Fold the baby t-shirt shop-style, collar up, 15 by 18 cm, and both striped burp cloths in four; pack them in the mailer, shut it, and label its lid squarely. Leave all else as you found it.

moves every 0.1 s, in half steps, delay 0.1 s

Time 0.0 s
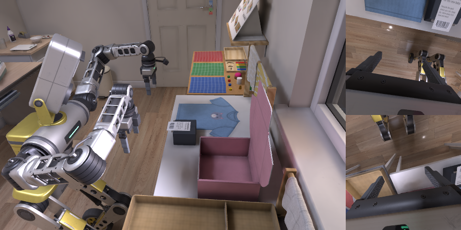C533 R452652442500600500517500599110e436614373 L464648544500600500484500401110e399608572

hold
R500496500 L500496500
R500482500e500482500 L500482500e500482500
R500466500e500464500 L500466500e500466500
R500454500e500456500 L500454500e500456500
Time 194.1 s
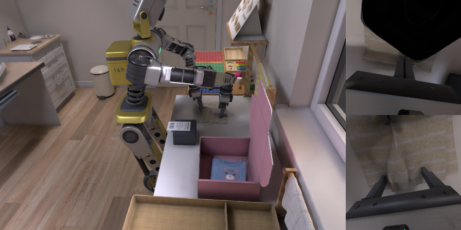C533 R558699558485599502511500599092e529616502 L531692562524597496488499401002e514631636

R499508507502500499500
R499508507500500500506
R500506509
R499506507503500501506
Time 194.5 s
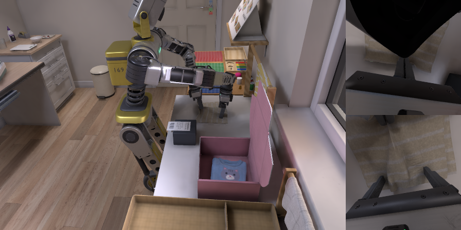C533 R558699559485599502511500599103e528616504 L531692562524597496488499401002e514631636

R499506507
R500508509
hold
R498506505
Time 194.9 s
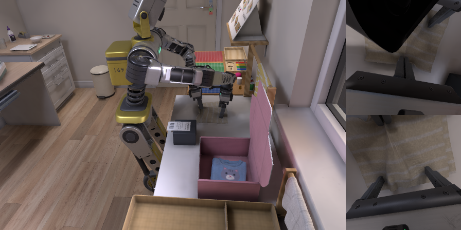C533 R558699560485599502512500599109e528617506 L531692562524597496488499401002e514631636

hold
hold
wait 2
R498508501502500499492
hold
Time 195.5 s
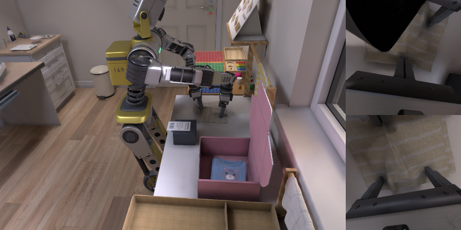C533 R558699561485599502511500599109e528617506 L531692562524597496488499401002e514631636

R498508501501500502500
hold
R498508501503500501493
hold
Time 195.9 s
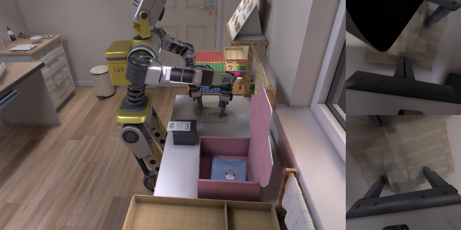C533 R558699561485599502511500599095e528617506 L531692562524597496488499401002e514631636

R498508501500500500492
hold
hold
R498510501
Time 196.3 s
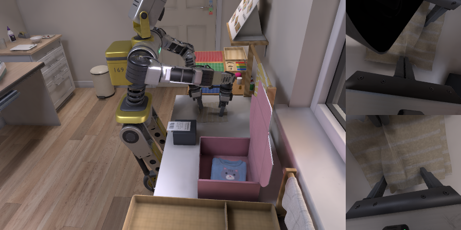C533 R558699561485599502511500599087e528617506 L531692562524597496488499401002e514631636

R498508501501500502494
hold
R498508501501500502492
hold
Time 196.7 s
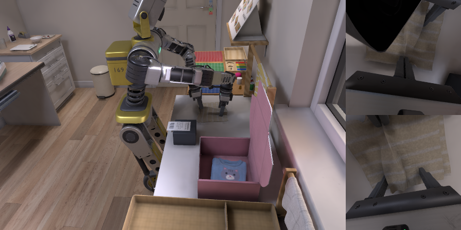C533 R558699561484599502512500599073e527617507 L531692562524597496488499401002e514631636

hold
hold
R498508501502500499493
hold
hold
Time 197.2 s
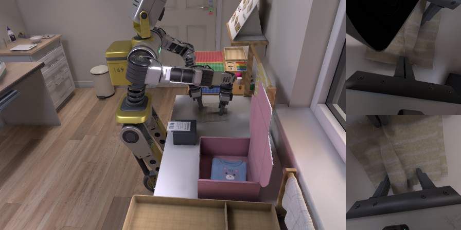C533 R558699561485599502511499599067e528617506 L531692562524597496488499401002e514631636

hold
R500508500501500502493
hold
R498510501
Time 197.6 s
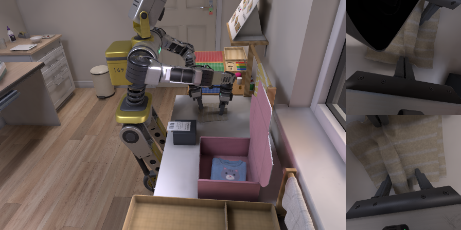C533 R558699561484599502512500599060e527617507 L531692562524597496488499401002e514631636

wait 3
R498508501502500499492
hold
hold
R500508500501500502500
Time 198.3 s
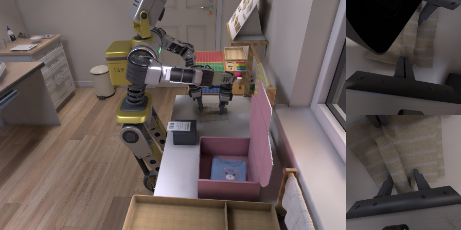C533 R558699561485599502512499599052e528617506 L531692562524597496488499401002e514631636

R500508500501500502494
hold
R498508501500500500494
hold
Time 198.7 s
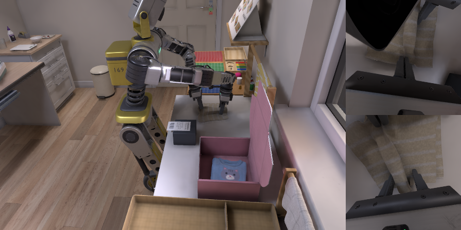C533 R558699561485599502512500599041e527617507 L531692562524597496488499401002e514631636

R498508501501500502494
hold
R499508498502500499493
hold
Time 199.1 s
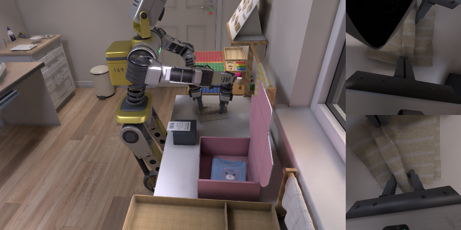C533 R558699562484599502512500599028e527617507 L531692562524597496488499401002e514631636

R499508498500500500494
hold
R500508500501500502494
hold
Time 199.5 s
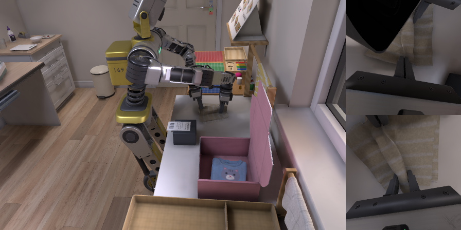C533 R558699562485599503512499599017e527617506 L531692562524597496488499401002e514631636

R499508498500500500491
R499508498500500500491
R499506498500500500495
R499506498500500500495
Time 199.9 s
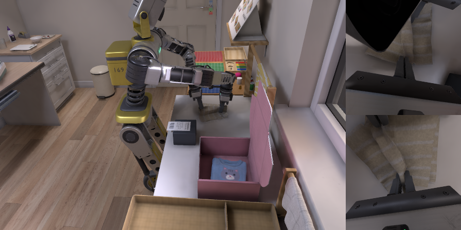C533 R558699562485599503512499599005e528617506 L531692562524597496488499401002e514631636

R499508498
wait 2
R499508498499500503490
hold
R497508499500500500500
